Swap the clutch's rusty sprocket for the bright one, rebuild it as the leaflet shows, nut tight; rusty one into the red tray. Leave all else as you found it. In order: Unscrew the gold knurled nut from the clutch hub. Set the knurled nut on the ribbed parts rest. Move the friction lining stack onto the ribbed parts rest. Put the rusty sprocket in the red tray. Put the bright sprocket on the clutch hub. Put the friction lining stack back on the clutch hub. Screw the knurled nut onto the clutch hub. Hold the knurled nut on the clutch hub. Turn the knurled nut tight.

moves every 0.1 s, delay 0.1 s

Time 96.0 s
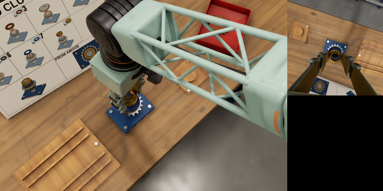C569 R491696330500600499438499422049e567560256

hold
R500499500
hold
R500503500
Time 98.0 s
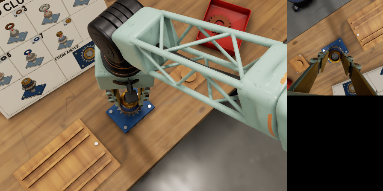C569 R492700330500600500400500503049e566562257

R500501500500540500500
R500501500500540500500
R500501500500540500500
R500501500500540500500
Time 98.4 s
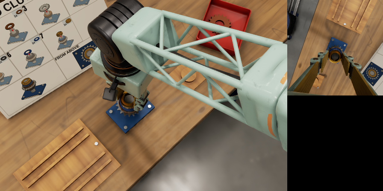C569 R491700330500600500419500559049e566561257

R500501500500540500500
R501501500500539500500
R501501500500539500500
R501501500500540500500
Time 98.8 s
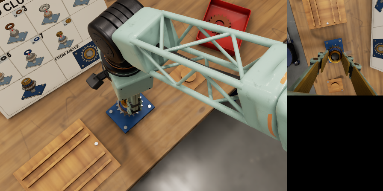C569 R491700330500600500467500594049e566561257

R501501499500540500500
R501501499500540500500
R501501499500540499500
R501502499499537499510
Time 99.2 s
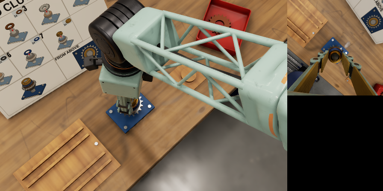C569 R491701330499600500527500596049e566561257

R501502499499522500508
R501501499500507500500
hold
R499499500500497500500
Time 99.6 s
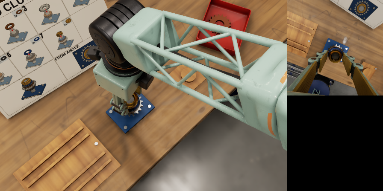C569 R492701330500600500553500585057e566562257

R499500501500483500500
R500500500500467500500
R500500500500460500500
R500500500500459500500
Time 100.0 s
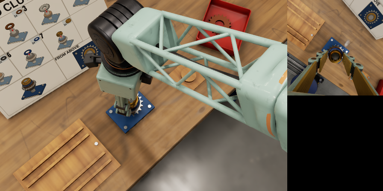C569 R491701330500600500522500598057e566562257

R500500500500459500500
R500500500500459500500
R500500500500460500500
R500500500500460500500
